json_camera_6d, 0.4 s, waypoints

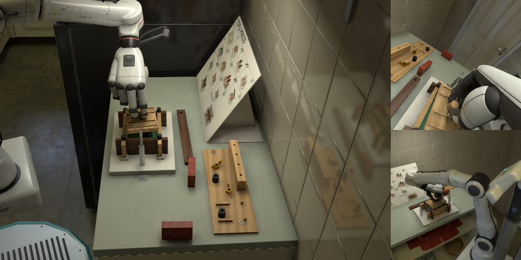R -172 -61 1372, 3 82 57, 2 57 -82, 11, tips 20 51 177, 34 84 178, 8 82 177, -14 61 80, -31 60 72. Base. Camera 950, 3 -78 -62
{"arm": {"position": [-0.172, -0.061, 1.372], "rotation": [0.999, -0.035, 0.005, 0.024, 0.572, -0.820], "gripper": 0.011, "thumb": [0.020, 0.051, 0.177], "index": [0.034, 0.084, 0.178], "middle": [0.008, 0.082, 0.177], "ring": [-0.014, 0.061, 0.080], "little": [-0.031, 0.060, 0.072]}, "base": [0.000, 0.000, 0.000]}

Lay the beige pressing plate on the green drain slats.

{"arm": {"position": [-0.175, -0.050, 1.382], "rotation": [1.000, -0.009, -0.020, -0.011, 0.581, -0.814], "gripper": 0.000, "thumb": [0.022, 0.069, 0.171], "index": [0.032, 0.074, 0.175], "middle": [0.008, 0.075, 0.175], "ring": [-0.015, 0.060, 0.080], "little": [-0.031, 0.060, 0.072]}, "base": [0.000, 0.000, 0.000]}
